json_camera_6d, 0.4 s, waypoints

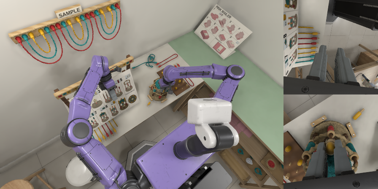R 152 -34 1072, -9 44 89, -95 22 -21, 17. L -158 14 855, 20 76 61, 54 44 -72, 19. Base. Camera 1096, 9 -44 -89
{"right": {"position": [0.152, -0.034, 1.072], "rotation": [0.286, 0.869, -0.404, -0.954, 0.218, -0.206], "gripper": 0.017}, "left": {"position": [-0.158, 0.014, 0.855], "rotation": [0.815, -0.480, 0.324, 0.542, 0.435, -0.719], "gripper": 0.019}, "base": [0.000, 0.000, 0.000]}

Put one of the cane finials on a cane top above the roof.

{"right": {"position": [0.152, -0.034, 1.072], "rotation": [0.287, 0.869, -0.402, -0.954, 0.218, -0.208], "gripper": 0.032}, "left": {"position": [-0.159, 0.014, 0.855], "rotation": [0.815, -0.480, 0.324, 0.542, 0.435, -0.719], "gripper": 0.019}, "base": [0.000, 0.000, 0.000]}
